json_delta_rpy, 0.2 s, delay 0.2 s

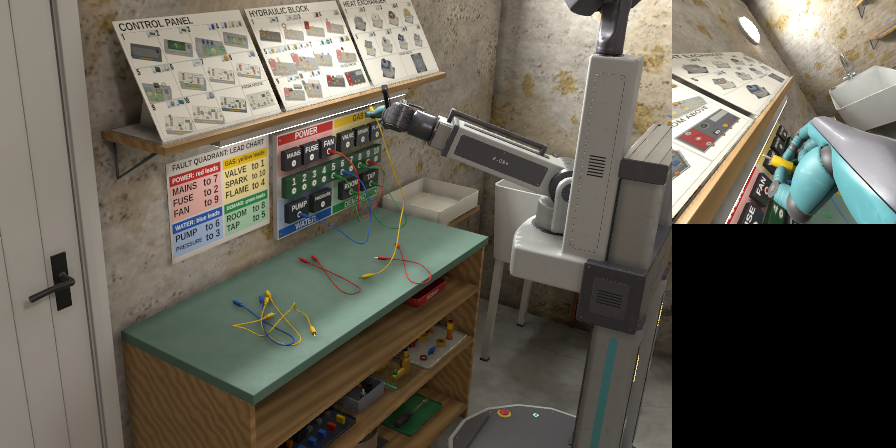R 653 54 507, 95 -17 -27, -19 -98 -2, 0, tips 19 35 104, 19 58 104, 7 33 75, -8 29 68, -17 31 60. Base. Camera -425 2015 1027, 48 -79 -37, -85 -53 2

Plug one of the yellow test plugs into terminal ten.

{"arm": {"position": {"x": 8.1, "y": -35.9, "z": -29.8}, "rotation": {"roll": 2.6, "pitch": 3.9, "yaw": 0.2}, "ring": {"ring_x": 0.1, "ring_y": -0.5, "ring_z": -1.0}}}
